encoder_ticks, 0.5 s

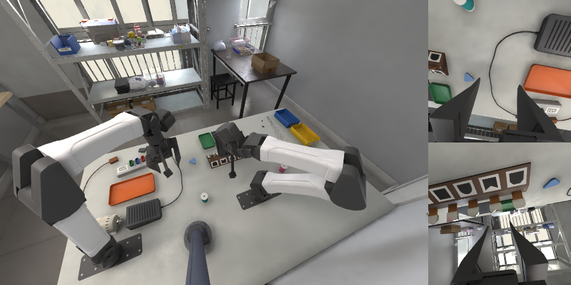R joints 35 -43 149 27 117 23, 288 -216 99, 79 0 -61, -1 100 -1, 39. L joints 47 15 88 73 90 45, 261 40 117, 4 -6 -100, 3 100 -5, 75. Camera -88 -28 641, 60 -23 -76, -36 -93 0
2446,1562,3742,2356,3379,2305,39,2578,2222,3047,2879,3067,2557,75

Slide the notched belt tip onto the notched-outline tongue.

2402,1629,3601,2519,3309,2316,39,2578,2222,3047,2879,3067,2557,75
